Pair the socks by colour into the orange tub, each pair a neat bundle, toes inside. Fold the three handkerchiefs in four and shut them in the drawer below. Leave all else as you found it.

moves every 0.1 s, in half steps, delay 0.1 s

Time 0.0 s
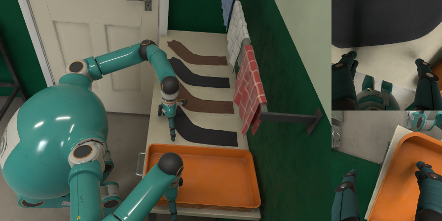C546 R512730364501600500468500595126t500425646i512574647m488574647e461688311 L513738457499600501533501405126t500575645i512426647m488426647e489688526

hold
R500498500 L500496500
R500490500e504502499 L500490500e500496498
R500480500e507498496 L500480500e498488498
R500472500e507488496 L500472500e495480497
R500466500e505480497 L500464500e495470497
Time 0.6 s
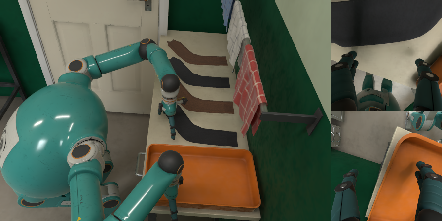C546 R512725363501600500467500595126t500425646i512574647m488574647e463687310 L513732457499600501533501405126t500575645i512426647m488426647e488685526

R498458500500500500500e508480498 L498458500e493466495
R500452500e508476500 L500452500500500498500e495462497
R500460500e506476499 L500460500e495468497
R500464500e504474499 L500462500e495466495
R500466500e502472500 L500464500e495466495
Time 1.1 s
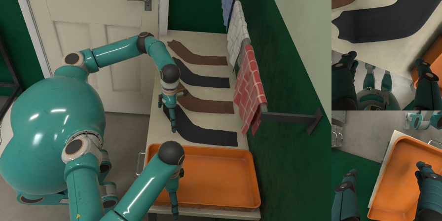C546 R512713363501600500467500595126t500425646i512574647m488574647e464680310 L513720457500600501533501405126t500575645i512426647m488426647e486676525

R500470500500500500500e502474500 L500470500e495470497
R500468500e502474500 L500470500e495470497
R500466500e502472500 L500466500e495468497
R500466500e502470500 L500464500e495466497
R500464502e502468500 L500464500e495464495
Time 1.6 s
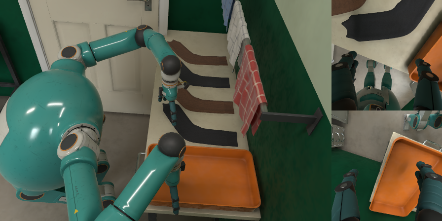C546 R512704363501600501468500595126t500425646i512574647m488574647e465673310 L513711457500600501533501405126t500575645i512426647m488426647e485667524

R500464500e502470500 L500464500e495464495
R500462500e502470500 L500464500e495464495
R500464500500500498500e500468500 L500466500e495464497
R500466500e498466498 L500466500e493464497
R500464500e498464498 L500462500e493460495
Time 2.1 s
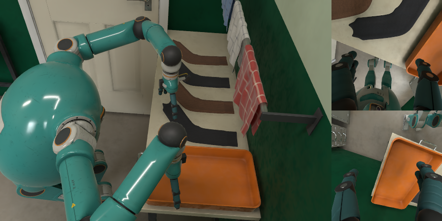C546 R512694363502600500468500595126t500425646i512574647m488574647e465664310 L513701457500600501533501405126t500575645i512426647m488426647e483657524

R500462500e500462500 L500460500e493458495
R500458500e498458498 L500458500502500498500e493456495
R500460500e496458499 L500460500e491456496
R500466500e496464499 L500466500e489462494
R500468500502500500500e496464499 L500468500e491464496
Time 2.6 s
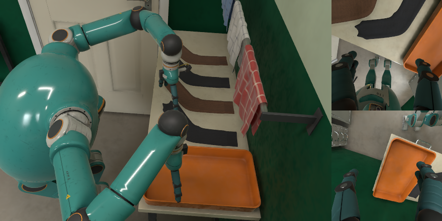C546 R512684363502600500468500595126t500425646i512574647m488574647e465653310 L513691457501600501533501405126t500575645i512426647m488426647e481645522

R500464500e493458497 L500462500e489458494
R498458500e494450499 L498456498e484452493
R498456500e492444500 L498456498e482448492
R500462500e490442500 L500462500e480452492
R500462500e488440501 L500460500e478452490
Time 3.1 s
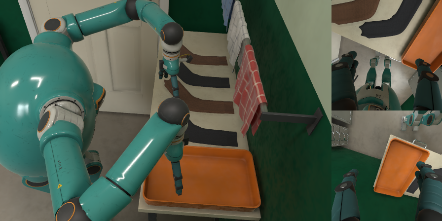C546 R512673363502600501468500595126t500425646i512574647m488574647e463639310 L513680457501600501533501405126t500575645i512426647m488426647e476632520

R500462500e488438501 L500462500e475452489
R500468500e484432503 L500470500e472456485
R500476500500500500500e480424504 L500478500e470462482
R500486500498500502500e485436507 L502488500498500502500e476476485
R502494502e493462508 L502498502e488492490
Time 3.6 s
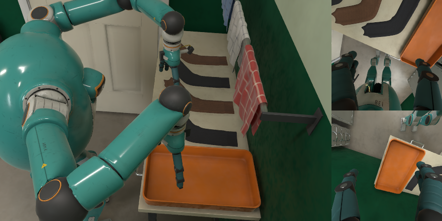C546 R512665363502600500468500595126t500425646i512574647m488574647e458619311 L513671456501600501532501405126t500575645i512426647m488426647e469621516

R502504502 L502510502
R504498501 L502498502500500500500
R500498498500500500500 L500496500
hold
hold
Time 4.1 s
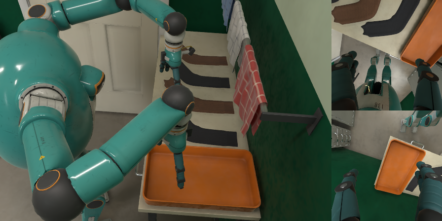C546 R512666363500600500468500595126t500425646i512574647m488574647e459618312 L513673457499600501533501405126t500575645i512426647m488426647e469622516

E505504
E526520
E557544
E586566
E599576
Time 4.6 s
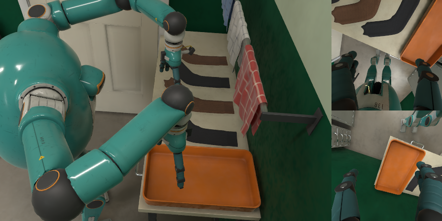C546 R512665363501600500468500595126t500425646i512574647m488574647e459618312 L513673457499600501533501405126t500575645i512426647m488426647e469622516

E591570
E564549
hold
hold
hold
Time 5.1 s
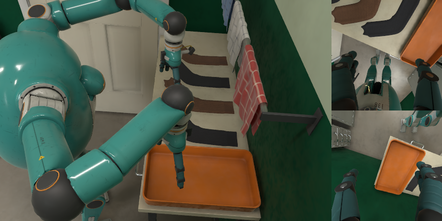C546 R512665363501600500468500595126t500425646i512574647m488574647e459618312 L513673457499600501533501405126t500575645i512426647m488426647e469622516

hold
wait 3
E511497
E537488
E571477
E602467
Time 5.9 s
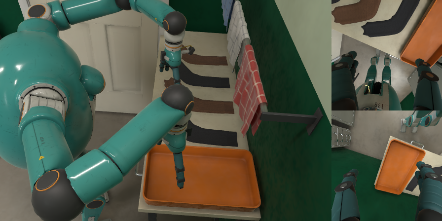C546 R512665363501600500468500595126t500425646i512574647m488574647e459618312 L513673457499600501533501405126t500575645i512426647m488426647e469622516

E621461
E623460
E608464
E577474
hold
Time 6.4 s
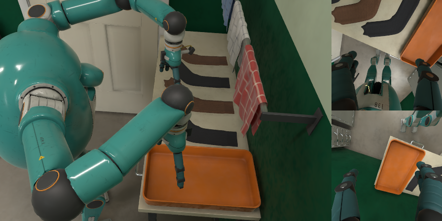C546 R512665363501600500468500595126t500425646i512574647m488574647e459618312 L513673457499600501533501405126t500575645i512426647m488426647e469622516

hold
hold
hold
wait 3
E494497
E472485
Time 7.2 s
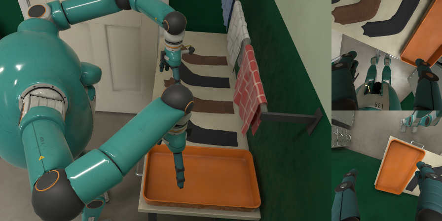C546 R512665363501600500468500595126t500425646i512574647m488574647e459618312 L513673457499600501533501405126t500575645i512426647m488426647e469622516

E439467
E406449
E384436
E377432
E386438
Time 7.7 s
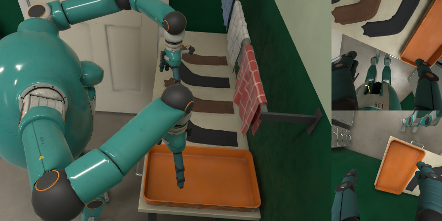C546 R512665363501600500468500595126t500425646i512574647m488574647e459618312 L513673457499600501533501405126t500575645i512426647m488426647e469622516

E412452
E448472
hold
hold
hold
